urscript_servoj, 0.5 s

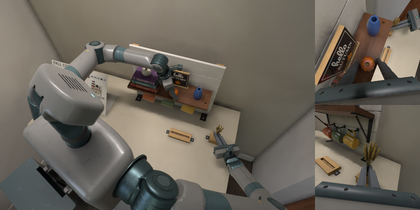R joints 48 51 -99 81 51 23 10, 640 -244 78, 62 69 -37, 74 -67 0, 8. L joints 71 31 -79 109 64 -80 33, 614 64 274, 23 -21 -95, -68 -74 0, 72. Torso joints 844. Base. Camera 9 -317 1200, 43 36 -83, 62 -79 -2
servoj([0.8379, 0.8977, -1.7344, 1.4087, 0.8897, 0.4024, 0.1796]) # right
rq_move(240) # right
servoj([1.2341, 0.5486, -1.3863, 1.8994, 1.1233, -1.3966, 0.5731]) # left
rq_move(111) # left
set_torso([0.844])
set_base([0.000, 0.000, 0.0000])

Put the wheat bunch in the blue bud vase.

servoj([0.8751, 0.9703, -1.6924, 1.5476, 0.9067, 0.3061, 0.1663]) # right
rq_move(245) # right
servoj([1.2976, 0.5841, -1.3489, 1.9734, 1.2002, -1.4580, 0.6011]) # left
